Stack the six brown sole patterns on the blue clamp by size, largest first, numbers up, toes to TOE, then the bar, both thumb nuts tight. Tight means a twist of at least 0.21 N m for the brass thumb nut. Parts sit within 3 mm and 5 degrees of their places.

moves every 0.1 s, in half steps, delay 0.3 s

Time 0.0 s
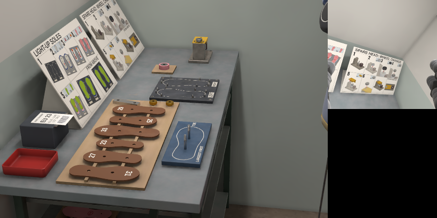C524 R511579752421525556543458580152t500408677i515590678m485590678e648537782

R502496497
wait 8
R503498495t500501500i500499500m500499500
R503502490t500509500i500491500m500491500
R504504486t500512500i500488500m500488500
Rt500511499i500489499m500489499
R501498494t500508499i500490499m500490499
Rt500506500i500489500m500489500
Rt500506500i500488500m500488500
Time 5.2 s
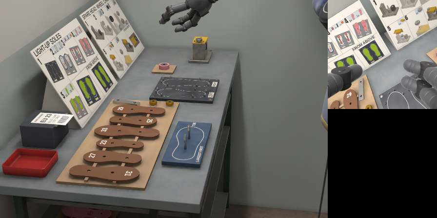C524 R503633734424561523557545569064t500456670i515543672m485543672e628591800

R485540418466502494500e460536497
R486538413467502493500e459532495
R487534411469500494500
R489530408470500492500
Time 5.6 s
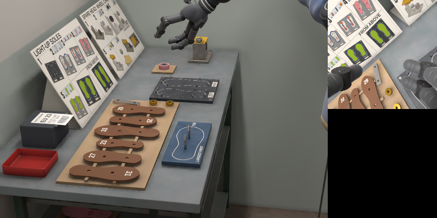C524 R499643718426567509560559555064t500456670i515543672m485543672e616601799

R491526404471500490500
R493524401471500490500
R495522402472500488500
R499520402475500488500e447500483
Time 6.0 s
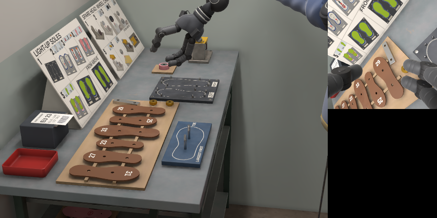C524 R496651700430571495564566540064t500456670i515543672m485543672e601610796

R502516402478500487500
R505514392476500486500
R508518387475500483500e437478473
R509512401479500485500
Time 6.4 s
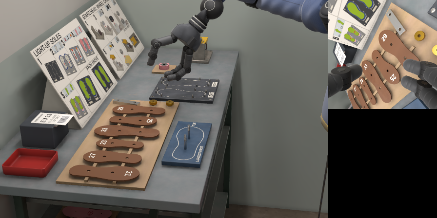C524 R494656683435574483569567529064t500456670i515543672m485543672e590615793

R514506404481502484500
R516506401484502484500
R515508414487500483500e450454471
R517506422488500484500e461438475
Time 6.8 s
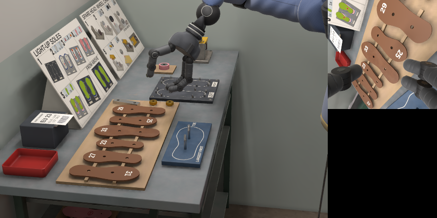C524 R495659663442576472575564518064t500456670i515543672m485543672e576613786

R523504421488502484500e457438470
R525506417489502482500e447454460
R523506428493502484500e453460461
R523504441496504486500e458460464
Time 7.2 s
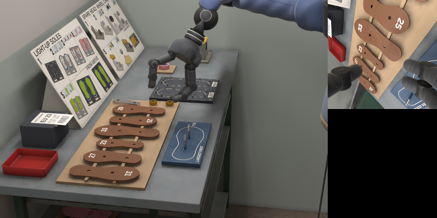C524 R498661644451580465582556511064t500456670i515543672m485543672e558605776

R524504447498504487500e459464462
R524502451499504486500e464458463
R523504456501504487500e467456465
R522504462503506488500e470452464
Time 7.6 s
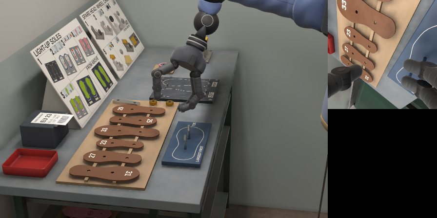C524 R503663630458583463588547505064t500456670i515543672m485543672e547596766

R522504466502508489500e474454464
R520504470503508490500e477454468
R520504474503508490500e480452463
R517504480505508491500e482454467
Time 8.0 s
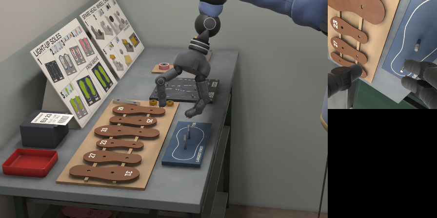C524 R507665622464586464592539503064t500456670i515543672m485543672e541588759

R516504484505508491500e487454467
R514504487507508492500e489454468
R512502491507508492500e492454470
R511502493506510494500e494456471
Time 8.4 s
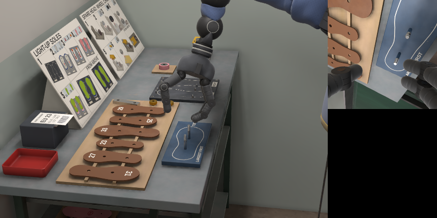C524 R511666617468590469595533497064t500456670i515543672m485543672e534574748

R510500494506510497500e494458471
R510502499506510497500e496462472
R507502500507508495500e497462473
R506500501506508497500e500462477
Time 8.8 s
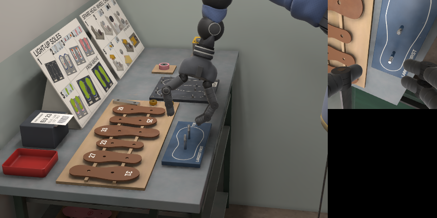C524 R513668615471592475596528492064t500456670i515543672m485543672e532564740

R506500501506508497500e501466478
R505498503505510499500e502470480
R504498505505508499500e504472481
R504498505505508499500
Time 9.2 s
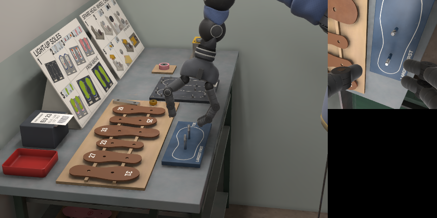C524 R514669616471594481596526487064t500456670i515543672m485543672e531555734

R502498504505506499500e502478485
R502498504504506500500
R502496504504506500500e505478491
R503498502503506499500
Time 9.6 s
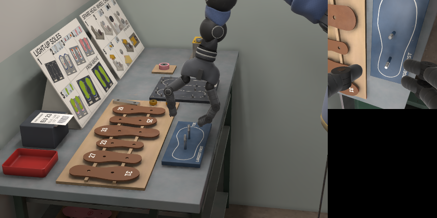C524 R514669617472595485595526483064t500456670i515543672m485543672e532550730

R502496501503504499500e503488495
Re504492498
R502498501502502501500
hold
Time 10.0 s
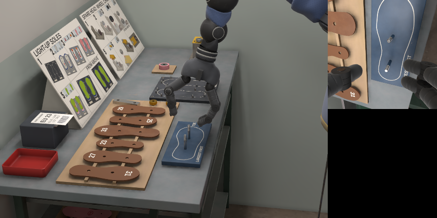C524 R514669618472595489594526479064t500456670i515543672m485543672e532545726

hold
R503496499
hold
hold
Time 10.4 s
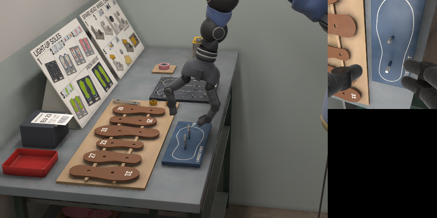C524 R514669619471595490594526478064t500456670i515543672m485543672e532543725

R504494498
hold
R504496498
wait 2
R495498504503496499500t500501500i500499500m500499500
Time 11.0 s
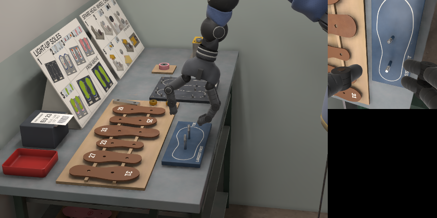C524 R514668619471595490594526478064t500456670i515543672m485543672e533543725

R487498511504488500500t500501499i500499499m500499499
R474500522508478502500
R464502530511470504500
R454502536515460506500i500500499m500500499e515518534
R448502537518452508500e517516535
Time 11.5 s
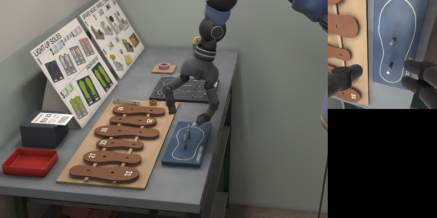C524 R513668620472595491595526482063t500457670i515542672m485542672e533544727

R450502538521448508500e515516534
R451500536521446508500e511518532
R453500537521446508500e512516530
R454502536521448508500e512514528
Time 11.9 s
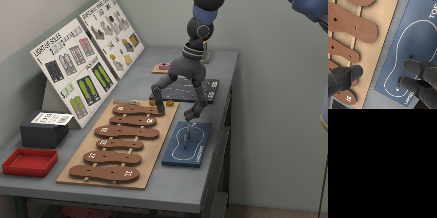C524 R502670629470595492594530517061t500457669i515541671m485541671e536548735

R455502534522448506500e509514521
R455500534522448506500e509512521
R452500535522448506500e510512522
R451502536522448506500e510512522
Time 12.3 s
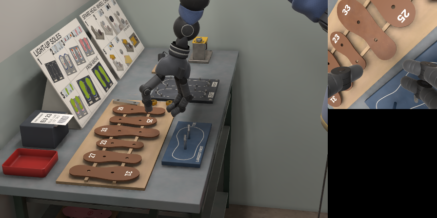C524 R493670636469595494581529551061t500457669i515542670m485542670e538549739

R450502538522448506500e507524527
R449500540520448505500e503546534
R453502537519456504500e502542532
R458502533517464503500
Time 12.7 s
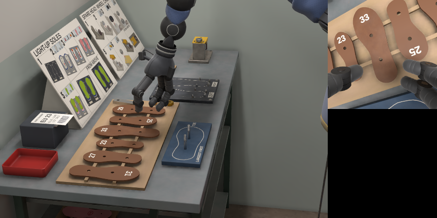C524 R483671644468595497554521581061t500457669i515542670m485542670e540551742

R468498523512474503500
R480498514508484502500
R492498507503492502500
R499498502
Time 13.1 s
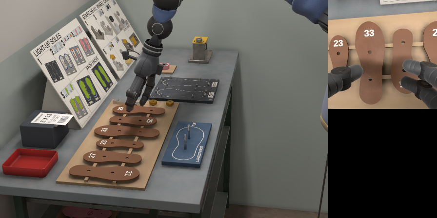C524 R472672652467594498525510596062t500457669i515542670m485542670e541557747

hold
hold
hold
hold
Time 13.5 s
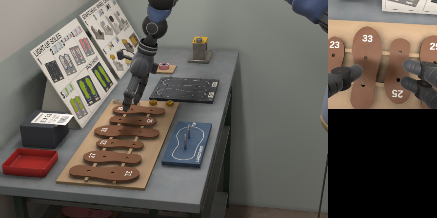C524 R469673654466594499517507598062t500457669i515542670m485542670e541557748

hold
R502498497
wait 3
R495504497501500494500
R487514495504502486500
R477524491508502475500
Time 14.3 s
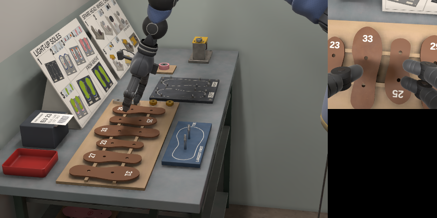C524 R469673654466594499517507598062t500457669i515542670m485542670e541558748

R471532490510502467500
R473542491511502460500
R481548493511504460500e434514406
R490540497508502475500
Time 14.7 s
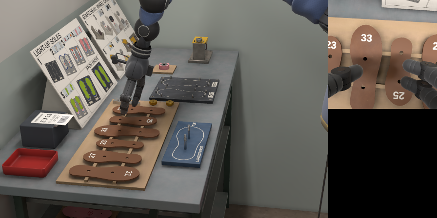C524 R466677653479598502518502598062t500457669i515542670m485542670e533558738

R498524499503500490500
R505512503
R504508500
R501506498
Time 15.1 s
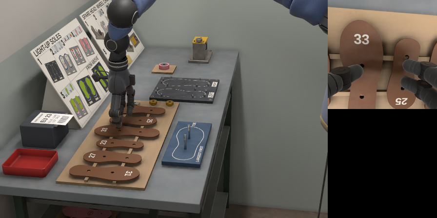C524 R462686653501600509519491598062t500457669i515542670m485542670e524559725

R501506498
hold
Rt500498501
Rt500497501
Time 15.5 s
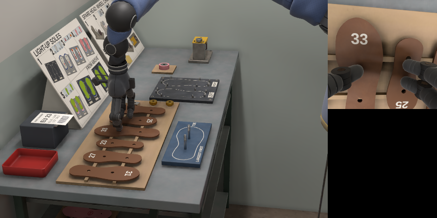C524 R463688653501600508519492598061t500458669i515542670m485542670e523561725

Rt500497502
Rt500497502
R500504500t500496502
R498504499
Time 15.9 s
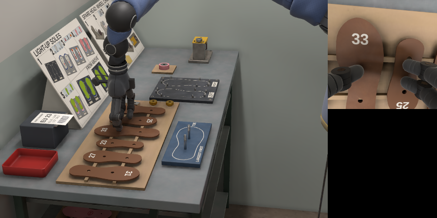C524 R462688653501600508519492598060t500459668i515542670m485542670e524561726

R495504497t500496502
R491504495
R487504495t500495502
R487504495
R489506496
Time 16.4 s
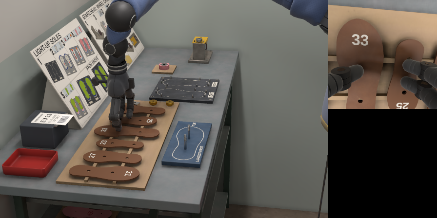C524 R462688652501600507519492598060t500458669i515542670m485542670e523561725

R490506494t500494502
R491504495t500493502
R496504495
R499504497t500493502
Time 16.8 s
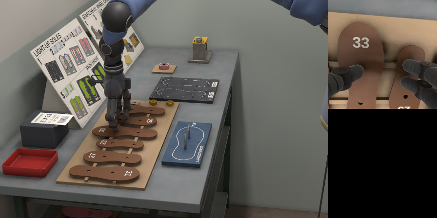C524 R459688652501600508518492598060t500459669i515542670m485542670e522561724

Rt500492502
hold
hold
R499504497
hold
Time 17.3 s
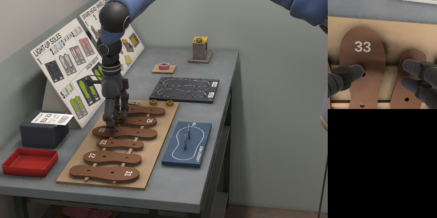C524 R458688652501600508519492598061t500458669i515542670m485542670e522562723

R496506495
R491506495t500494502
R489506496
R486506496
R486506496t500495502
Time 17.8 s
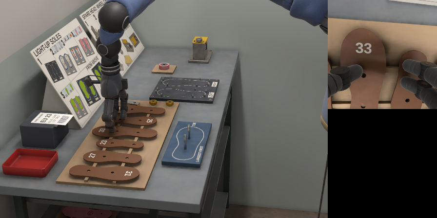C524 R456688651501600507518493598062t500457669i515542670m485542670e521562722

R486506496
R488504497t500497501
R490504497
R495504497t500498501
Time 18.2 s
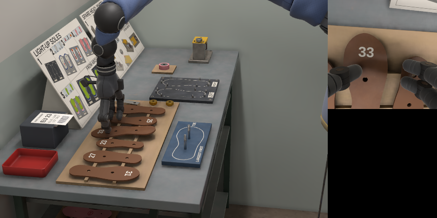C524 R453688650501600507518493598063t500456669i515542670m485542670e520562720

R498504496
Rt500499501
hold
Rt500499501
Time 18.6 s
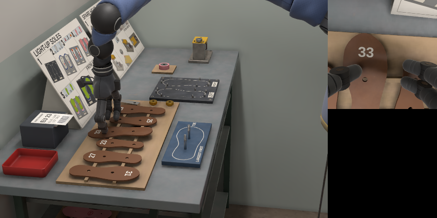C524 R451688650501600507519492598063t500456669i515542670m485542670e519562719

hold
Rt500502498i500497495m500497495
R502502501t500504498i500498500m500498500
R502498501t500509497i500495499m500495499
R503492499t500514496i500491499m500491499
R505488496t500514495i500489497m500489497
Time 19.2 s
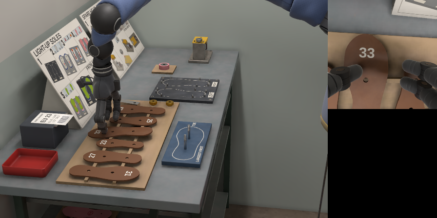C524 R451688650501600508519492598060t500457668i515539668m485539668e519562718

R514488492500502500500
R524490486497502501500t500503498i500497498m500497498
R538492478492504502500t500487503i500509501m500509501e511502525
R549494471489506503500t500486502i500510500m500510500
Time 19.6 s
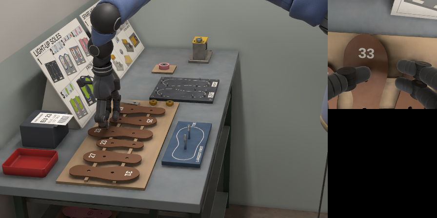C524 R452687650501600508519492598033t500474663i515529666m485529666e519562718

R553496468489506503500i500508499m500508499
R549498471489506503500
R539498476491504499500
R527498486494502499500
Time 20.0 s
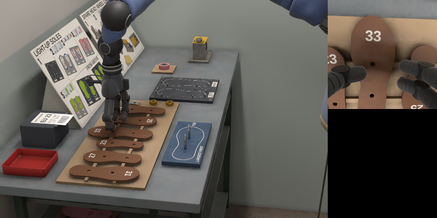C524 R461686644499600502523498597053t500462664i515537666m485537666e522562724

hold
R505498496
hold
hold
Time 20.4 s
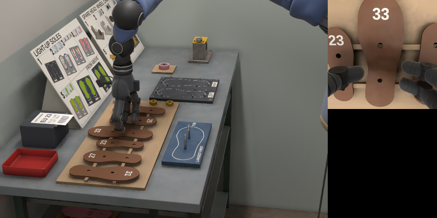C524 R466687641499600498525502597055t500460664i515538665m485538665e524563728

R503504499500504500500
R501514498500508500500
R501518498
R501516498
R503508499
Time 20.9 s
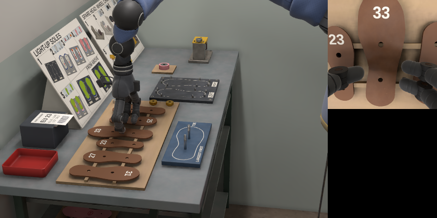C524 R466687641499600498526502597055t500460664i515538665m485538665e524564728

hold
hold
R503502499
R503508499
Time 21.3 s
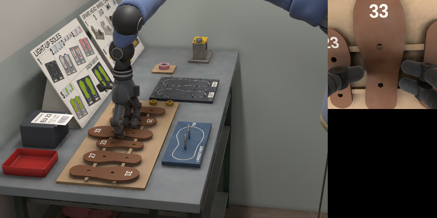C524 R466691641500600498528502596055t500460664i515538665m485538665e523566728

R502510501
R502508501
R503506499
R504504498
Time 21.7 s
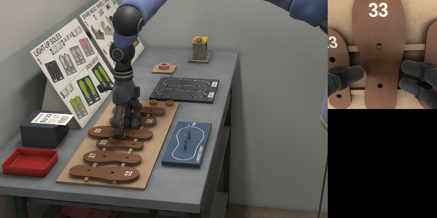C524 R466692641499600498528502596055t500460664i515538665m485538665e523567728

hold
Rm500500501
hold
Ri500499501
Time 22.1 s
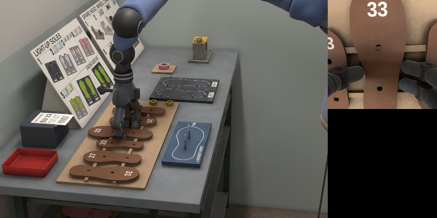C524 R466693641499600498528502596055t500460664i515538665m485538665e522567728

Rt500502497i500495496m500495496
Rt500505494i500494495m500494495
Rt500505495i500498499
Rt500501502m500500501
Rt500502503i500498501m500499502
Rt500505502i500496500m500497501
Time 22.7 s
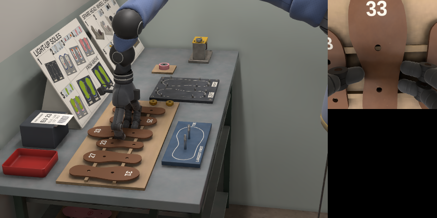C524 R466694641500600498528502596051t500462660i515536662m485535661e522568728

Ri500495499
Rt500506497i500494497m500495497
R503498499
Rm500496498
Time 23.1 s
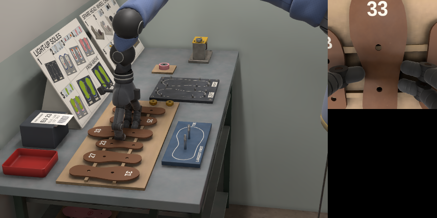C524 R466693641499600497528503596051t500462663i515536663m485535663e522568728

Ri500496498
R501494498
hold
R501494498
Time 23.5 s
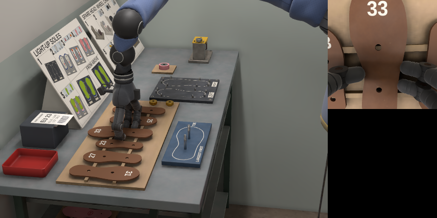C524 R466694641499600498528502596050t500462662i515535662m485534661e522568728

R503494499
R503488499
R503482499e504488498
R504474498e505486499
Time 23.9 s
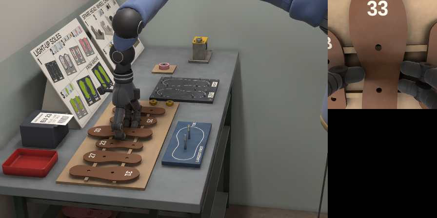C524 R466693641499600498528502596050t500462662i515535662m485534661e523567728

R502468497
R501476498
R501488498
hold
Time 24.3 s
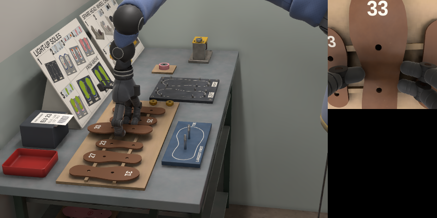C524 R466690641499600498528503596050t500462662i515535662m485534661e523565728

hold
R503486499502504501500
R503474499502508501500
R505458496500518500500
R510448494501528498500
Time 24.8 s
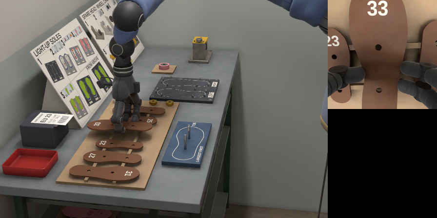C524 R466688641499600498528502596050t500462662i515535662m485534661e524564728

R526446487503538499500
R541450477503546499500
R555464474503552499500e503486495
R559476470504554498500e504472486
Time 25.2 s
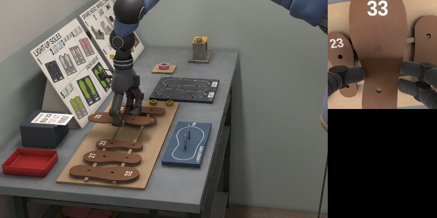C524 R467681641499600498540502592050t500462662i515535662m485534661e525561729

R562490469504554498500e501466478
R562496469503556499500e498482480
R562498469503556499500e494498487
R561500471503554499500e491506488
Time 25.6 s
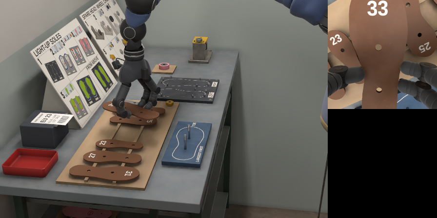C524 R477673636499600500570500572050t500462662i515535662m485534661e527556728

R559498470503554499500e494492483
R562498469503554499500e500472472
R566496467503554499500e499472469
R568498466504554500500e492488477
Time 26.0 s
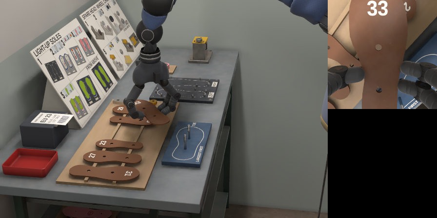C524 R491673629500600503594499534050t500462662i515535662m485534661e526552723

R568502466504552500500e486500476
R566506469502548501500m500498500e487506479
R556516472502536501500
R544526477500522500500
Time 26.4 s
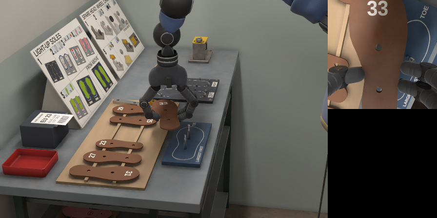C524 R504673622501600505600499495050t500462662i515535662m485534661e525548716

R526528487501510498500
R510522494
R503510499
R501502498
